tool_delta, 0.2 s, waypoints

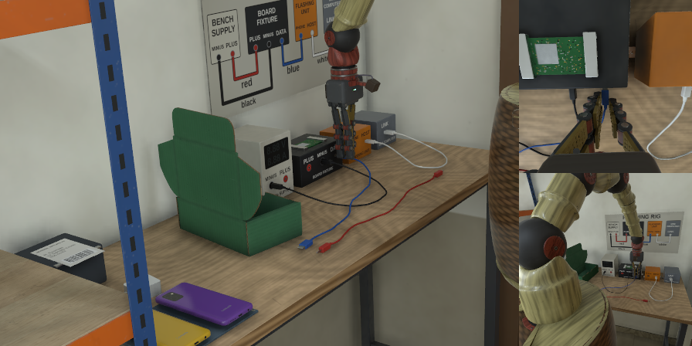R 177 556 1863, 1 100 -2, 61 1 79, 12. Camera 617, -2 31 95, 100 7 0

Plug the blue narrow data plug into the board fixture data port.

R506500500500500500488
